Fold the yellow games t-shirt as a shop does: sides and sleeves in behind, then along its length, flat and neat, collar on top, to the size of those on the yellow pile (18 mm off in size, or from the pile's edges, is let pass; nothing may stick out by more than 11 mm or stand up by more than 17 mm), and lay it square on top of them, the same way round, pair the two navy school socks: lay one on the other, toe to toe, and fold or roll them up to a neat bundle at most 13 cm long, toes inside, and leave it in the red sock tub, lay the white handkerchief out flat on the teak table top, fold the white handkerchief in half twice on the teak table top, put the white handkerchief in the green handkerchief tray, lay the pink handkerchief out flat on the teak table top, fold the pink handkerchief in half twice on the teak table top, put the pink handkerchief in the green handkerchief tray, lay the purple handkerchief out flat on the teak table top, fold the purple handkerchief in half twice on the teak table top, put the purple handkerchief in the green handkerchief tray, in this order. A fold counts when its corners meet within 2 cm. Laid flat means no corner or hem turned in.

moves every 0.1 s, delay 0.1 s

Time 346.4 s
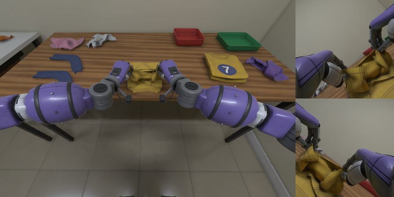C552 R514591359480572567479430569000t518550620i522563627m503553623r487552622e594565273 L477591358516572567483569430000t517451621i523438627m503444624r488448622e399555276 E500552

R500503498
hold
hold
hold
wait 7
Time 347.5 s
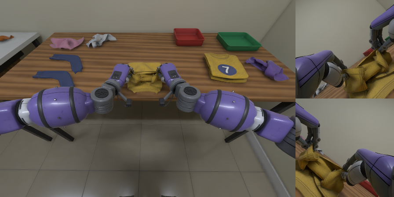C552 R514592359480571568479429568000t518550620i522563627m503553623r487552622e594568272 L477592357516571569483571431000t517450620i523438627m503444624r488448622e400557274 E500552

Lt505469479
hold
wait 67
L500500499
R500502498501500501500 L499501497501499500500
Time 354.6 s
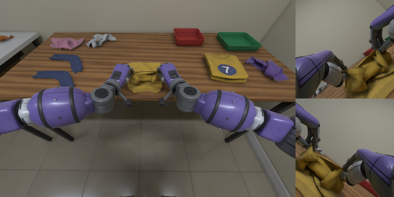C552 R514592359480571568479429568000t518550620i522563627m503553623r487552622e594568272 L477592357516571569483571431000t517449620i524438627m503444624r488448622e400557274 E500552

R500503495502500501500 L499503495502499499500
R501503494503500501500 L500503495503500499500
R501503495 L499503496
R501504496502499501500 L499504496502500500500
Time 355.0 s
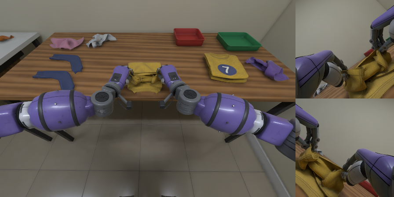C552 R514593357479569570480427566000t518551620i522563627m503553623r487552622e594570270 L477593356517569571485572433000t517449620i524438627m503444624r488448622e399559273 E500552

R500504496502499501500 L499504495503500499500
R501505496503500501500 L500505495503500499500
R501504496503501501500 L500505496502500500500
R501505496503500501500 L500505496502500500500
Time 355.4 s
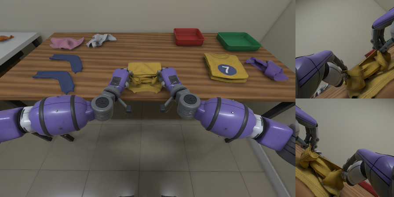C552 R514595355478566572481425563000t518551620i522563627m503553623r487552622e595572267 L477595354517566573485575436000t517449620i524438627m503444624r488448622e399561271 E500552

R500505497503500501500 L500505497503500499500
R500506497502500501500 L499506497503500499500
R500505497502500501500 L499506497503500499500
R501506497502500501500 L500506497e501502499
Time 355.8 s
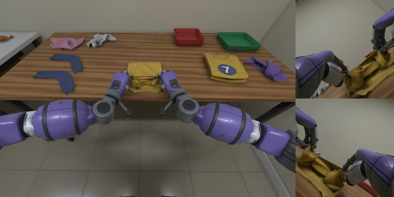C552 R514597354477563574482422561000t518551620i522564627m503553623r487552622e594574265 L477597353518563575486577438000t517449620i524438627m503444624r488448622e399563270 E500552

R501506498502500500500 L500506498502500500500e502501500
R500506498502500500500 L500505498502500500500
hold
hold
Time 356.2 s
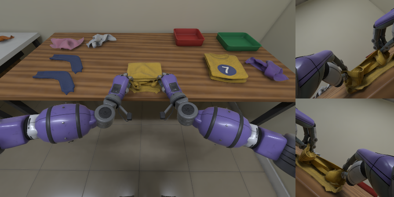C552 R515600353477561576482421558000t518551620i522564627m503553623r487552622e594577263 L477600352518561577486579441000t517449620i524437627m503444624r488448622e400565270 E500552

L500500500
hold
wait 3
R501500501
hold
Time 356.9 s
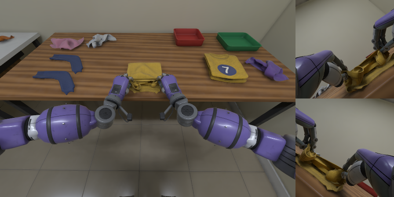C552 R514600353477561576482420558000t518551620i522564627m503553623r487552622e593577263 L477600351518561577486579441000t517449620i523437627m503444624r488448622e400565269 E500552

hold
hold
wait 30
R500499500497500499500t503528481 L500499500497500501500t504471481
R500498499493500498500t501518490i498474490m501497498r500503500 L499498499493500502500t502482490i496524490m502507497r500498500
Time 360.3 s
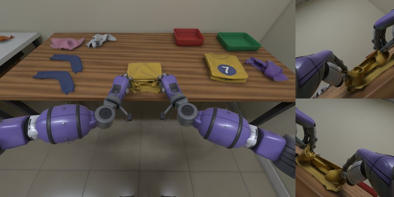C552 R515600353477561576482421558000t518551620i522564627m503553623r487552622e594577263 L477600351518561577486579440000t517449620i524438627m503444624r488448622e400565269 E500552

R500498498491500497500t498497501i499488496m501503501r500507500 L499498499491500502500t500503500i497511495m501500499r500493500
R500499498490500497500t497486504i499494498m501505502 L499499498490500502500t499514504i498505498m501498501
R501499498490500497500t497479504i500499498m501510502r500509500 L500499498490500502500t498521504i499501498m501493501r500491500
R501498498490500497500t497483503i500497498m500506502r500503500e504485511 L500498498490500502500t499517504i499502499m500495502r500497500
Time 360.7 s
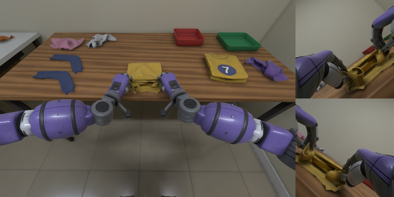C552 R515600352479571567479430568001t516542622i521561626m504556624r487558622e595573266 L476600351516571568484570431002t515458622i521439626m504443624r488442622e399562270 E500552

R500499497491500497500t499486501i500504499m500511501r500506500 L500498498490500502500t500516502i500496499m500490501r500494500
R501499498491501497500t500496500m500507501r500503500 L499499498490500502500t500504501i500499499m500494501r500498500
R501499498490500497500t500497500i499507500m500507500r500506500 L499499498491500503500t500503499i500495499m500490500r500494500
R501498498489500497500i499506500m500501500 L500499497490500503500t500499499i500497499m500494500r500497500e500485508
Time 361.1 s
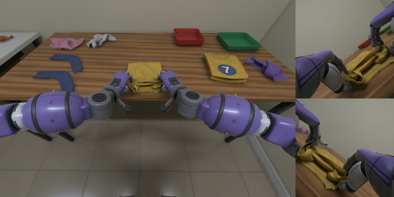C552 R515599351483581557477441577024t515527624i521564625m504567626r487564622e596567270 L476599349514581557482559421024t515474625i521435625m504434626r487436622e398557272 E500552

R500498497489500497500t500497500i500507500m500501500r500505500 L500499497489500502500t500502500i499494500m500492500r500495500
R500499497489500497500t500497500i500506500m500501500r500504500 L500499497489500502500t500503500i499495500r500496500
R500500496489500496500t500496500i500506500m500503500r500504500 L499500497488500503500t500504500i499494500m501495499r500496500
R500500496489500496500t500496500i500502500r500503500 L500500496488500503500t500504500i500495500m501496499r500496500
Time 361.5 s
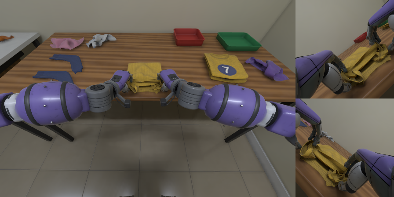C552 R516599349487589543475455586031t515525624i521572625m504569626r487570622e597562273 L476599347511589544480545413033t515475625i521428625m504426625r487430622e398552275 E500552

R500499496489500497500i500500501m500503500r500503500e498485511 L500499496489500503500t500504500i500495500m501496499r500496500
R500499497489500497500t500496501i500500501m500503500r500503500 L500499496489500503500t500505500i500495500m500496500r500496500
R500499497489500497500t500497500i500501500m500504499r500503500 L500499496489500503500m500498500r500497500
R500499496489500497500m500503500 L500499496489500502500i500497501r500497500
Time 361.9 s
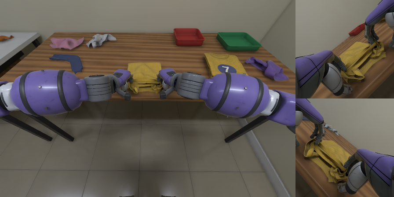C552 R516599347491596528473471592039t514520625i521574626m504573626r487574622e596556278 L476599345507596529478529407044t515481624i521422625m504420625r487425622e399547278 E500552

R500500496492500497500t501498500i500502500r500502500 L500500497491500502500
R500501496494500498500m500502500r500502500 L500500497494500502500t500501500m500501501e503491505
R500501496495500499500 L500501496495500501500i500501500m500502501
R501500496495500499500t500498500i500501500r500502500 L500500497496500501500t500502500r500499500
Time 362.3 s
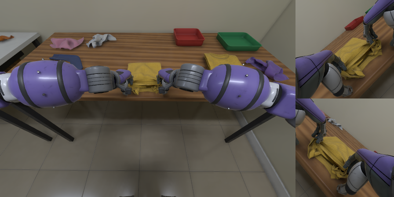C552 R516600345495598517472482594043t515518625i521576625m504576625r487577622e594553280 L476599343504598517478518404047t515482624i521420626m504420625r487423622e400543281 E500552

R500500496495500498500m500501500 L499501497495500501500m500502500
R500500495496500498500i500501500m500501500 L500500496495500501500r500499500
R500501495496500499500i500501500 L500500496495500501500r500499500
R500501495495500499500t500499500i500501500m500502500r500501500 L500500496496500501500t500501500m500500499r500498500
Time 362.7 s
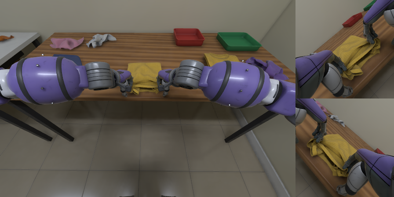C552 R516600342497599511472489595046t515516624i521577625m504577625r487578622e594552281 L476600341503599510477511403047t515484624i521421625m504422626r487422622e400541281 E500552

R500500495495500498500i500501500m500501500 L500501496496500501500m500499500
R500500494496500498500t500498500i500502500m500501500r500502500 L500501496495500501500t500502500i500499500
R500500494496500499500i500501500m500501500 L500501496495500501500
R500501494496500499500 L501500496496500501500
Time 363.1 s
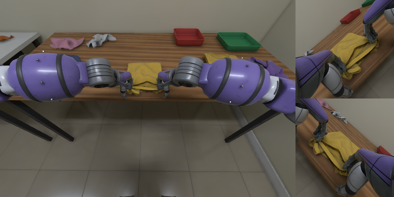C552 R516600340499600504472496596049t515515625i521579625m504579625r487579622e593551282 L476600339501600503477504403049t514485624i521421625m504421626r487421622e401540282 E500552

L500500497
hold
R500500500499500500500
hold
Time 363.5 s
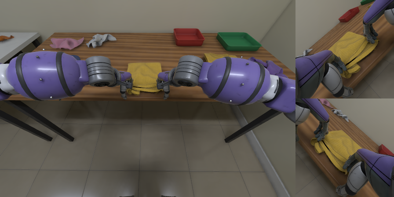C552 R516600338500600501472499596050t515514624i521579625m504579625r487580622e593551283 L476600338500600501477501403050t514486624i521421625m504421626r487421622e401539283 E500552

hold
R499496502502500500500t500503500i500497500m500498500r500497500 L501497502501500500500t501497500i500503500m500503500r500503500
R499493504504500501500t500506500m500499500r500494500 L501494504503500500500t501494500m500502500r500506500
R499492503504501501500t501521496i500489498m500494499 L501492503504500499500t502479496i500511498m500506498
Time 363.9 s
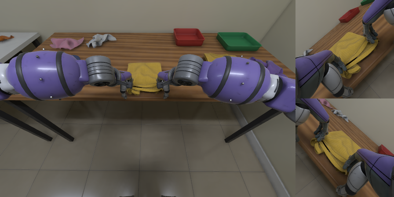C552 R516599339499600502471498596048t515516625i521578626m504579625r487578622e593550283 L476599339501600502477502403047t515484624i521422625m504422626r487422622e401539283 E500552

R499493502504501501500t500503500i500496500m500496500 L500493502504501499500t500497500i500504500m500504500
R499494502504501501500t500500501i500497500m500496500r500497500 L500494502504501499500t500498500i500502500m500502500r500504500
R500495502504501501500t500497502i500498501m500496501r500495500 L501495502504500499500t500492499i500506500m500504500r500505500
R499496501504501501500t500501500m500496500e503498499 L501496501504500499500t500501500i500501500m500502500r500502500
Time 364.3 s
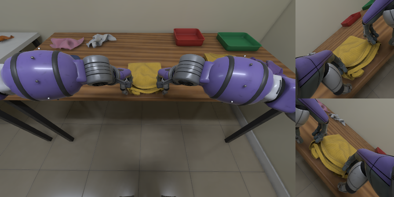C552 R516596340498600508473492596035t515523625i521572625m504574625r487573622e593550282 L476596340502600508477508403034t515476624i521428625m504427625r487428622e400539282 E500552

R499497501505500502500t500505500i500495500m500495500r500495500 L501497501504500499500t500499501i500504500m500504500r500504500
R499499500505500502500m500495500 L501499501504500499500i500502500m500504500
R498501499504500501500t500509498i500495499m500498500r500495500 L502500500505500499500t500498500i500504500m500504500r500505500
R498501498504500501500t500502500i500498500m500499500r500497500 L504501498505500499500t500497500i500504500m500504500r500504500
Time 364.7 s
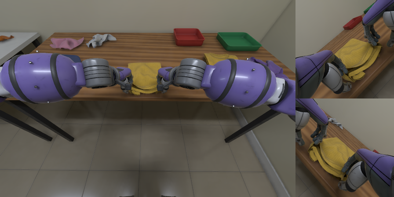C552 R515595341496599515474484595025t515527625i521567625m504568625r487567622e594550281 L476595341503599514477515404026t515473624i521433625m504432625r487433622e400540281 E500552

R497501496505500501500t500504500i500496500m500495500r500495500 L506501496505500499500t500496500m500504500r500505500e501503500
R496501494505500501500m500495500 L508501494505500499500i500504500m500504500r500504500
R495501493505500501500t500503500i500496500m500495500r500494500 L509500493505500499500t500496500i500504500m500504500r500505500
R495501493505500502500t500504500i500496500m500495500r500494500 L509502492504500499500t500496500i500504500m500504500r500505500
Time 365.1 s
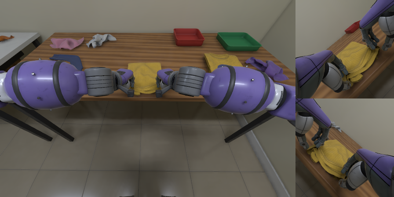C552 R513595339494597522474477594016t515532624i521562625m504563625r487562622e595553280 L479596339505597522477522405017t516469624i521437625m504436625r487438622e400542281 E500552

R495501493505500502500t500504500i500496500m500495500r500494500 L508501493504500499500t499496500i500504500m500504500r500506500
R496501494504500501500t500504500i500495500m500495500r500494500 L507501494505500499500t499496500i500504500m500504500r500506500
R496502494504500501500t500504500i500495500m500495500r500494500 L507501494505501498500t500496500i500504500m500504500r500506500
R497502495504500501500t500504500i500495500m500495500 L505503494504501498500t500496500i500504500m500505500r500505500
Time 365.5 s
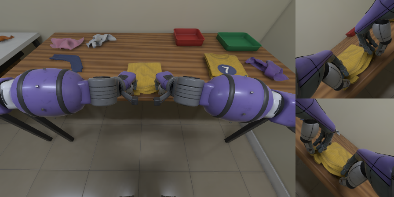C552 R512596337492596528475471592006t515536624i521557625m504557625r487554622e595556279 L483596336507596528477529407008t515464624i521442625m504441625r487445622e401545281 E500552

R499503495504500501500t500504500i500495500m500495500 L502504495504500499500t500496500i500504500m500505500
R500506495504500501500t500504500i500495500m500495500 L501507495504500500500t500496500i500504500m500505500
R500509495504500501500t500505498i500497499m500498499 L500510495503500499500t500495500i500505500m500504500
R500511495503500501500t502520492i499488495m501494497 L500513495503500499500t501488496i500506498m500503499
